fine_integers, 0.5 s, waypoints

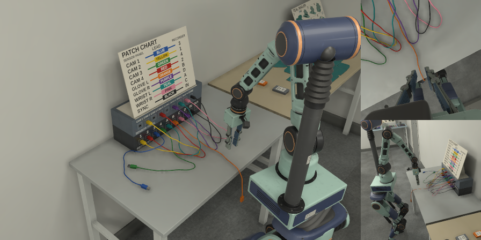R 355 37 110, 9 0 -100, 4 -100 0, 28. Base. Camera -663 936 1149, 70 -44 -57, -53 -85 0
35544,3734,11019,31356,610,1415,2829,0,0,0

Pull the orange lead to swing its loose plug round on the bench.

30899,3945,5909,31403,227,573,2828,13,-9,0
